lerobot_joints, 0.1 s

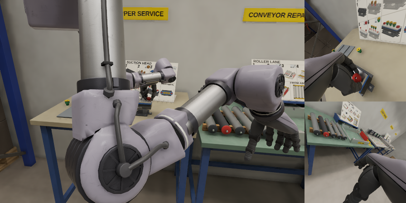R joints -15 22 125 14 -71 13, 400 -340 167, 0 0 -100, 100 0 0, 96, tips 15 -12 123, 26 105 124, 5 106 125, -16 106 122, -40 102 103. L joints 15 -3 78 -37 -108 111, 435 348 103, 1 -1 -100, 44 -90 1, 23, tips 15 -27 125, 22 -66 125, 5 -65 125, -11 -40 66, -27 -38 60. Torso joints 633. Base. Camera -66 -555 444, 47 82 -33, 87 -49 2
{"right_j1.pos": -15.1, "right_j2.pos": 21.8, "right_j3.pos": 124.7, "right_j4.pos": 14.2, "right_j5.pos": -70.8, "right_j6.pos": 12.7, "right_grip.pos": 100, "right_thumb_x.pos": 15.0, "right_thumb_y.pos": -12.1, "right_thumb_z.pos": 123.0, "right_index_x.pos": 25.9, "right_index_y.pos": 105.5, "right_index_z.pos": 124.4, "right_middle_x.pos": 5.0, "right_middle_y.pos": 106.4, "right_middle_z.pos": 125.3, "right_ring_x.pos": -16.1, "right_ring_y.pos": 106.2, "right_ring_z.pos": 121.7, "right_little_x.pos": -39.7, "right_little_y.pos": 102.1, "right_little_z.pos": 103.2, "left_j1.pos": 14.6, "left_j2.pos": -3.4, "left_j3.pos": 78.1, "left_j4.pos": -37.1, "left_j5.pos": -107.5, "left_j6.pos": 111.0, "left_grip.pos": 24, "left_thumb_x.pos": 14.8, "left_thumb_y.pos": -27.1, "left_thumb_z.pos": 124.5, "left_index_x.pos": 22.1, "left_index_y.pos": -65.8, "left_index_z.pos": 125.4, "left_middle_x.pos": 5.0, "left_middle_y.pos": -65.4, "left_middle_z.pos": 125.2, "left_ring_x.pos": -11.3, "left_ring_y.pos": -39.6, "left_ring_z.pos": 65.7, "left_little_x.pos": -27.1, "left_little_y.pos": -37.7, "left_little_z.pos": 59.6, "t1.pos": 632.5, "forward.pos": 0.0, "left.pos": 0.0, "turn_left.pos": 0.0}

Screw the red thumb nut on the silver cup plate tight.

{"right_j1.pos": -15.2, "right_j2.pos": 22.0, "right_j3.pos": 124.7, "right_j4.pos": 14.3, "right_j5.pos": -70.8, "right_j6.pos": 12.8, "right_grip.pos": 100, "right_thumb_x.pos": 15.0, "right_thumb_y.pos": -12.0, "right_thumb_z.pos": 123.1, "right_index_x.pos": 25.9, "right_index_y.pos": 105.4, "right_index_z.pos": 124.4, "right_middle_x.pos": 5.0, "right_middle_y.pos": 106.3, "right_middle_z.pos": 125.3, "right_ring_x.pos": -16.1, "right_ring_y.pos": 106.2, "right_ring_z.pos": 121.8, "right_little_x.pos": -39.7, "right_little_y.pos": 102.0, "right_little_z.pos": 103.2, "left_j1.pos": 17.2, "left_j2.pos": -2.8, "left_j3.pos": 74.7, "left_j4.pos": -34.8, "left_j5.pos": -111.6, "left_j6.pos": 117.6, "left_grip.pos": 8, "left_thumb_x.pos": 15.3, "left_thumb_y.pos": -30.5, "left_thumb_z.pos": 124.0, "left_index_x.pos": 22.1, "left_index_y.pos": -62.8, "left_index_z.pos": 124.9, "left_middle_x.pos": 5.0, "left_middle_y.pos": -61.7, "left_middle_z.pos": 125.1, "left_ring_x.pos": -11.4, "left_ring_y.pos": -39.9, "left_ring_z.pos": 65.3, "left_little_x.pos": -27.4, "left_little_y.pos": -37.8, "left_little_z.pos": 59.1, "t1.pos": 632.5, "forward.pos": -0.1, "left.pos": -0.1, "turn_left.pos": 0.0}
